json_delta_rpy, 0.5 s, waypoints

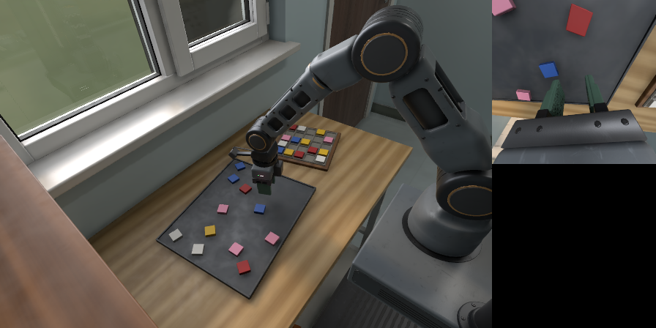R 487 106 74, 0 -1 -100, 41 -91 1, 37. Base. Camera 106 545 689, 54 -51 -67, -75 -66 -9

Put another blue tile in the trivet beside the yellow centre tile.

{"arm": {"position": {"x": -8.0, "y": 45.9, "z": -24.9}, "rotation": {"roll": 0.4, "pitch": 0.3, "yaw": 1.0}}}
